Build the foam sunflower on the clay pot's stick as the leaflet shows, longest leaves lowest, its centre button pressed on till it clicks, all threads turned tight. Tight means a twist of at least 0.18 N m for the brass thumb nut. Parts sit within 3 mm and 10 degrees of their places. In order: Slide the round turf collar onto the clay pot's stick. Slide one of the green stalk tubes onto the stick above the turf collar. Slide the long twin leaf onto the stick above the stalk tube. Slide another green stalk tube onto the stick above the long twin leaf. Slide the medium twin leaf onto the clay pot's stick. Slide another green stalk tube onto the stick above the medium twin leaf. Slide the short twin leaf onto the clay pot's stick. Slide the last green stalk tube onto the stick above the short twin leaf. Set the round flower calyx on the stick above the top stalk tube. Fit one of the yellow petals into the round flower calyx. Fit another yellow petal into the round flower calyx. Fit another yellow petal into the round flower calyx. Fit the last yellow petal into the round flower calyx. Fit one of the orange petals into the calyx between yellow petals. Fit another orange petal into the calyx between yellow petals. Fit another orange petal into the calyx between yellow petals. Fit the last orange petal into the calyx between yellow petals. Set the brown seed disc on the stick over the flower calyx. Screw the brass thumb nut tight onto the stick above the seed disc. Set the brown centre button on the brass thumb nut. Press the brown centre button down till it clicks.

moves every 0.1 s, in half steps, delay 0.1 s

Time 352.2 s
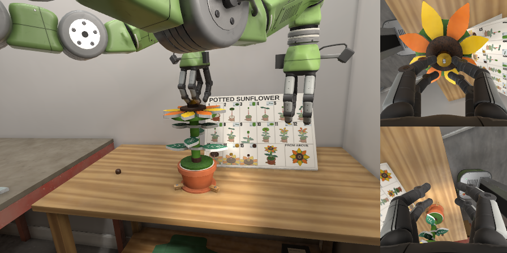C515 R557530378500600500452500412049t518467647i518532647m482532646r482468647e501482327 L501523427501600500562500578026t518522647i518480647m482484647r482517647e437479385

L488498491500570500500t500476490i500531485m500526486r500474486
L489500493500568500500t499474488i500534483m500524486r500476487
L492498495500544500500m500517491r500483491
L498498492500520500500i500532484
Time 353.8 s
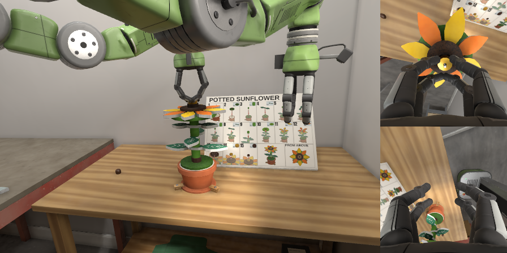C515 R557530378500600500452500412049t518467647i518532647m482532646r482468647e500482327 L497524427500600501600500499016t521518646i518486645m482495641r482505641e435484384

L502498480499490498500t500499500i500501500m500501500r500499500
L509498483499450498500t500501500i500499500m500499500r500501500
L515500486497404499500t499501500i500499500m500499500r500501500
L519500496498378501500t499501499i500501499m500498500r500502500
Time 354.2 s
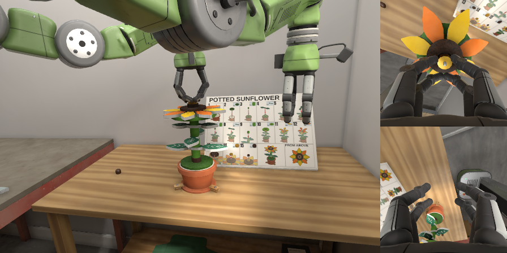C515 R557529378500600500452500412049t518467647i518532647m482532646r482468647e500482327 L498523426501600501598499522023t522521647i518482647m482493642r482507642e435483384

L516500504500382500500t499500499i500500499m500498500r500502500
L510500506500422500500t498505499i500494499m500488502r500512502
L500500504499468498500i500492499m500485503r500514503
L497498502t498505499i500493500m500486503r500513503
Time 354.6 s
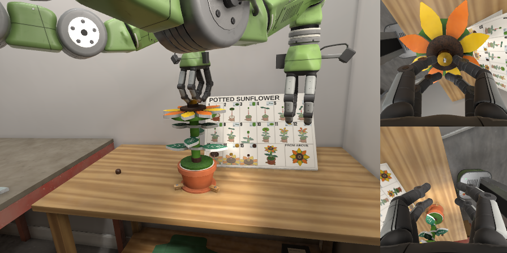C515 R557530377500600500452500412049t518467647i518532647m482532646r482468647e501482327 L501524426500600500564500577030t520525647i518479646m482487643r482514643e437478385

Lt499500500i500497501r500509503
Lt499497500i500501501m500500502r500501502
L496498498501502502500t500491501i500508501m500505501r500495501
L497498499501504502500t500489500i500511500r500495500
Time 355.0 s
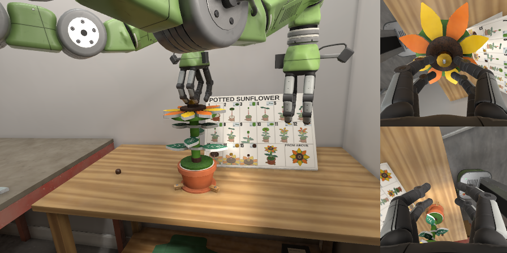C515 R557529378500600500452500412049t518467647i518532647m482532646r482468647e500482327 L500523427501600500563500578035t518526646i518475647m482477646r482523647e437478385

L498498501500504500500t500495500i500505500m500505500r500495500
L497498499500510500500t500501500i500502500m500504500r500495500
L492498495500532500500t500491497i500513495m500511496r500489496
L489498493500556500500t500482493i500526489m500522490r500478490
